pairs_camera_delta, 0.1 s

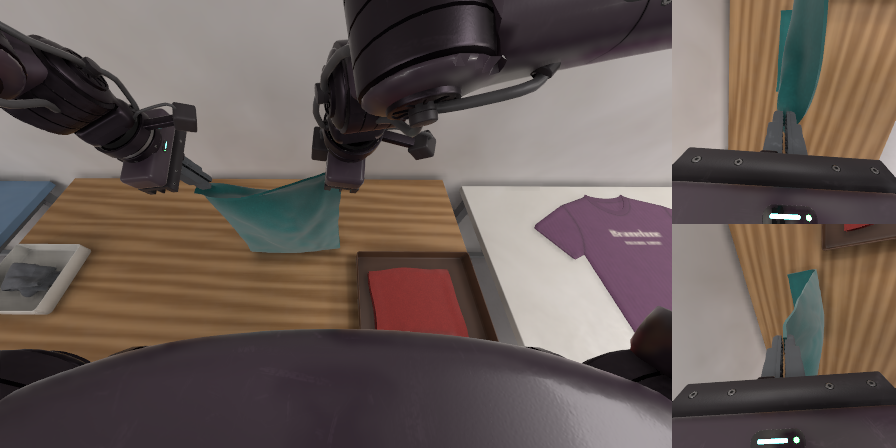R 0 -91 398, -13 12 98, -8 99 -14, 3. L -249 -81 420, 13 25 96, 5 97 -26, 3. Base. Head 0 57. Camera 715, 0 -54 -84

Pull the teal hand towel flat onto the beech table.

R: position x=-1 y=+48 z=+10 rotation rx=-3.5 ry=+1.2 rz=-1.4 grip=-2 | L: position x=+0 y=+47 z=+10 rotation rx=-9.0 ry=+0.1 rz=+1.0 grip=-3 | base forward=+0 left=+0 turn_left=+0.0
